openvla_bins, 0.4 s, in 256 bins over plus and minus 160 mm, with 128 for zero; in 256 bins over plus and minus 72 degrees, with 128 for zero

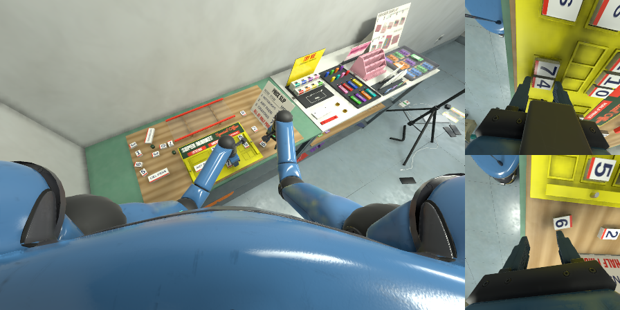R 231 -67 901, 0 44 90, -71 -63 31, 54. L 9 31 884, 15 37 92, -47 -79 39, 47. Base. Camera 1667, 0 -44 -90

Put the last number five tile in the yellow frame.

128 128 128 128 128 128 146 95 123 110 127 126 127 146 128 128 128
